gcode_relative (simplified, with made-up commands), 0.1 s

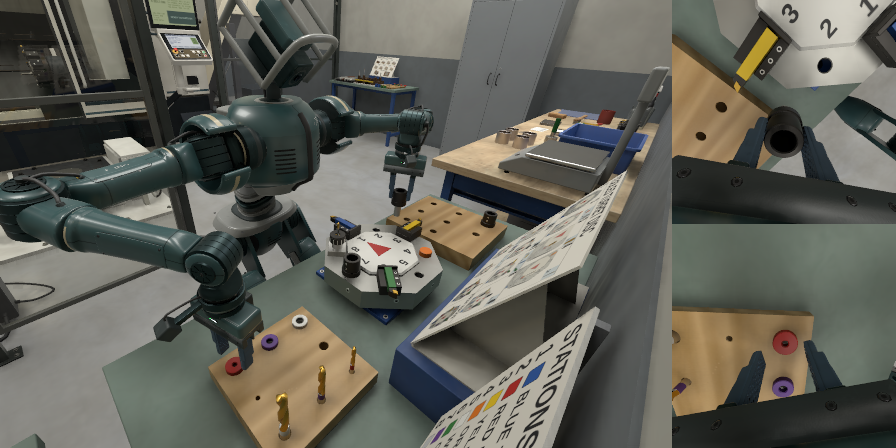R 351 -416 872, 0 0 -100, -99 -13 0, 47. L 349 183 966, 0 0 -100, -94 -33 0, 40. Base. Camera 687 -593 1350, -51 69 -51, 79 61 4

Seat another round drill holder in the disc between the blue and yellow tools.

T2 G91 G1 X-1.4 Y-12.7 Z0.3 A0.1 B0.0 C-9.5 S29.8
